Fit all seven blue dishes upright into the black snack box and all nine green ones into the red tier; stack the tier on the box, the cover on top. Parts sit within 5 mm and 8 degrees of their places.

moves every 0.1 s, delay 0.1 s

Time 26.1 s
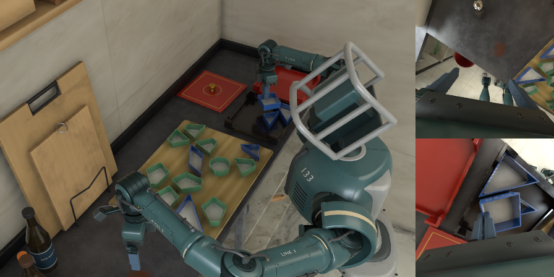C542 R557812658502600491529491405002e613752615 L458761436500600500511500599110e515718388

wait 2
R499505501499501500500
R498511503
R498517502
R499520500
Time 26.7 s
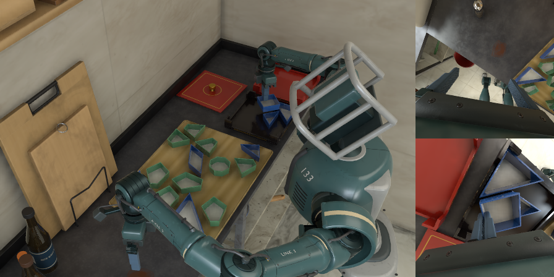C542 R557817659502599490528490404002e612751615 L458761436500600500511500599110e515718388

R500518500
R501513500
R500507500
hold
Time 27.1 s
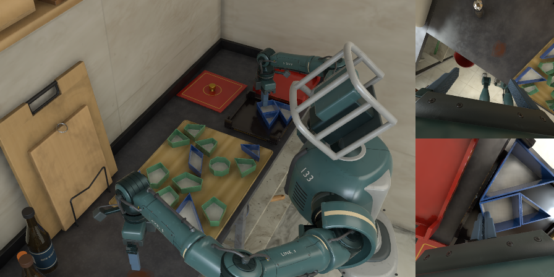C542 R557823659502600490528490404002e611751616 L458761436500600500511500599110e515718388

hold
hold
R500500500500500500511
hold
hold
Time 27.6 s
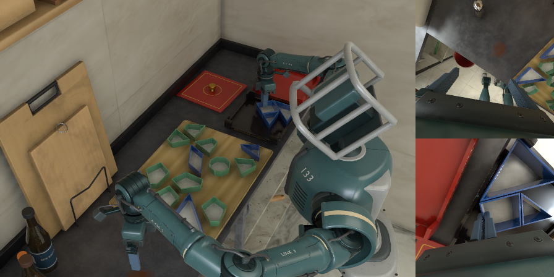C542 R557823659502600490528490404012e610751616 L458761436500600500511500599110e515718388

hold
R500497500
R500492500
R500484498500498500500
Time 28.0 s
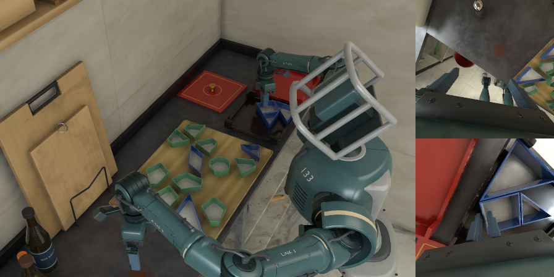C542 R557821659502600490528490404013e611750616 L458761436500600500511500599110e515718388

R499474494500496500500
R496474485500488500500e510504496
R493483472500477499500e510504496
R489493461500468499500e510502496
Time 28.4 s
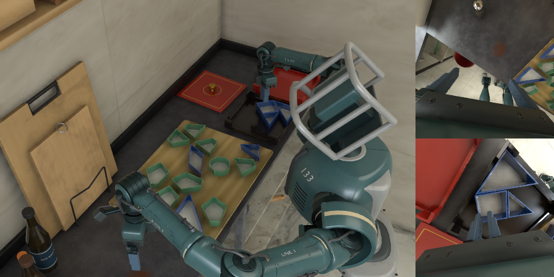C542 R556812654503600491540491409013e613751615 L458761436500600500511500599110e515718388

R488498454500463499500e507503497
R488500451499462500500
R487500451499461500500
R487500451500460500500
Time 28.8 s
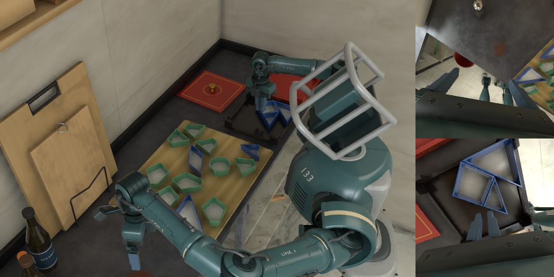C542 R551811634508600494582490443013e617752613 L458761436500600500511500599110e515718388

R487501451500460500500e495498502
R487501451499461500500e491500503
R486500451499461500500
R486500452499461500500
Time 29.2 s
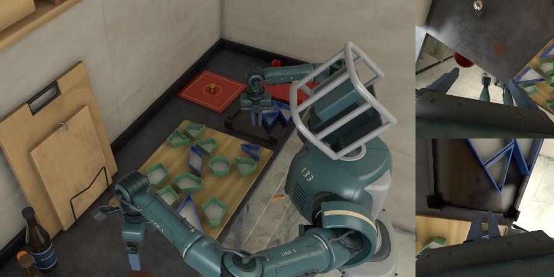C542 R545811613510600500600490500013e615751614 L458761436500600500511500599110e515718388

R487501451500461499500
R488502455500464500500
R489505461499468500500
R492508472499477500500
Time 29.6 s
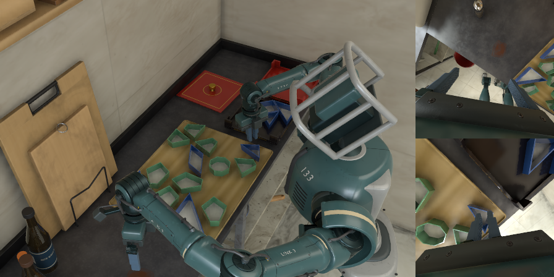C542 R539812591508599506581490557013e603747618 L458761436500600500511500599110e515718388

R496510485499488500500
R498508495
R499505499
R500502500500500500500
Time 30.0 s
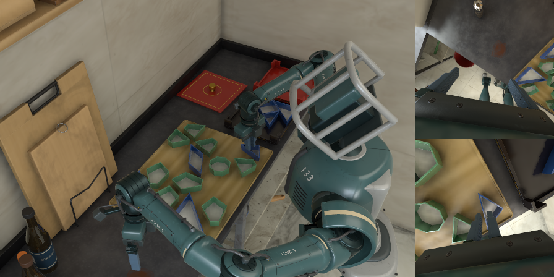C542 R538815587507600506575490566013e598746619 L458761436500600500511500599110e515718388

hold
hold
hold
R501503500
R502507499499501500500
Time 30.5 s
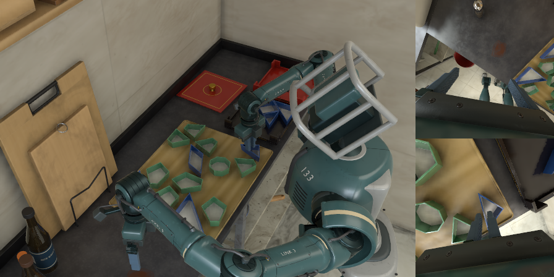C542 R538815587507600506574490566013e599746619 L458761436500600500511500599110e515718388

R502514499
R501519499
R500517500
R500510500
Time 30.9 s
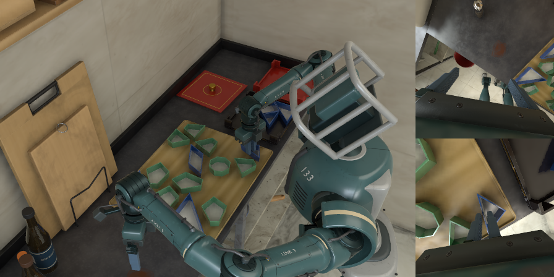C542 R539821587508600505575491566013e598746619 L458761436500600500511500599110e515718388

R500504500
R500501500
hold
R500500500500500500487
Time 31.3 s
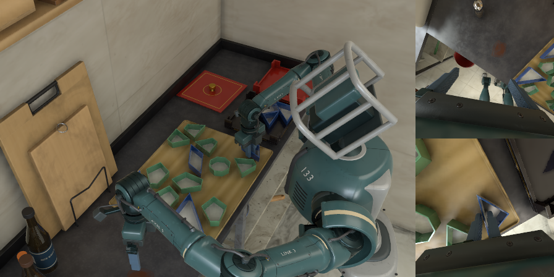C542 R539824587508600506575491566013e597746619 L458761436500600500511500599110e515718388

hold
hold
hold
hold
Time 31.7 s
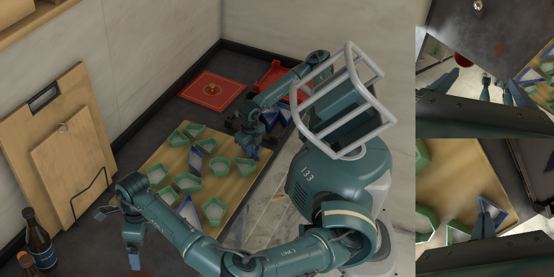C542 R539824587508600506575491566002e597746619 L458761436500600500511500599110e515718388

hold
R500495500
R500488500
R500477502500502500500
R501469505500505500500e514505497
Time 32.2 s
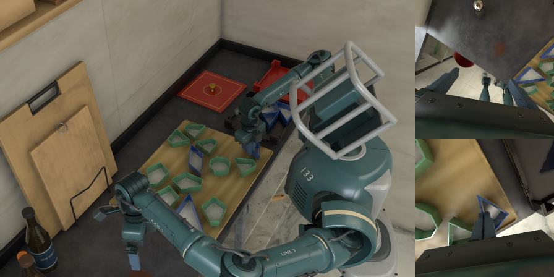C542 R539818587508600505576491565002e599746619 L458761436500600500511500599110e515718388

R503469514500514500500
R505475525500524500500
R507485533500533500500
R508495537501537500500
